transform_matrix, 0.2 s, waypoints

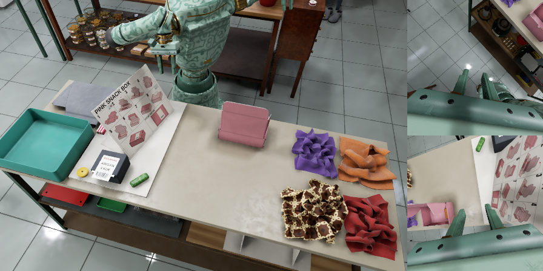R 470 -430 1130, 35 -19 -92, -72 -68 -13, 45. L 372 371 1124, 46 -12 -88, -26 -97 0, 30. Base. Camera 1364 -856 1927, -51 35 -78, 57 82 0
right matrix: 0.600 -0.721 0.347 0.470 -0.707 -0.680 -0.194 -0.430 0.376 -0.129 -0.918 1.130; gripper: 0.045
left matrix: 0.850 -0.258 0.459 0.372 -0.226 -0.966 -0.125 0.371 0.475 0.002 -0.880 1.124; gripper: 0.030
base: 0.000 0.000 0.000

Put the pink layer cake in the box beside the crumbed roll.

right matrix: 0.565 -0.686 0.459 0.437 -0.723 -0.679 -0.125 -0.475 0.397 -0.261 -0.880 1.141
left matrix: 0.850 -0.257 0.459 0.372 -0.226 -0.966 -0.123 0.370 0.475 0.001 -0.880 1.124
